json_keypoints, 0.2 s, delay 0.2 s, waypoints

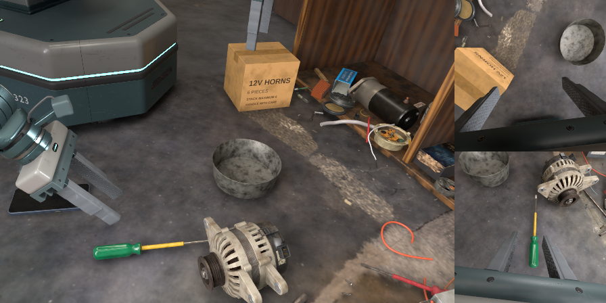R 442 -532 127, 54 29 -79, 45 -89 -2, 50. L 557 -6 294, 0 0 -100, 0 -100 0, 128. Camera 735 -907 627, -19 76 -62, 94 31 10
{"right": {"points": [377.9, -566.4, 222.3, 426.5, -500.9, 127.6, 457.8, -563.3, 126.3]}, "left": {"points": [557.0, -6.6, 414.1, 556.8, -80.4, 294.0, 556.7, 67.6, 294.2]}}

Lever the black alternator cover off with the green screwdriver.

{"right": {"points": [385.3, -575.5, 191.4, 434.3, -508.8, 97.7, 466.1, -571.0, 96.2]}, "left": {"points": [556.6, -6.2, 414.0, 556.5, -80.1, 293.9, 556.4, 67.9, 294.1]}}
